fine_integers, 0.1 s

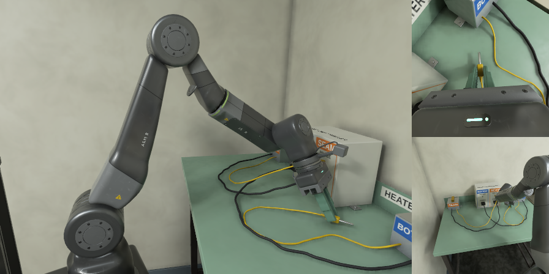R 559 -258 29, 17 -47 -87, -94 -34 0, 13. Camera 17 -554 355, 50 83 -24, 85 -52 0
55940,-25759,2855,22714,-15987,6068,1268

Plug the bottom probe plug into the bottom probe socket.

56017,-25690,6950,22922,-15755,6104,0
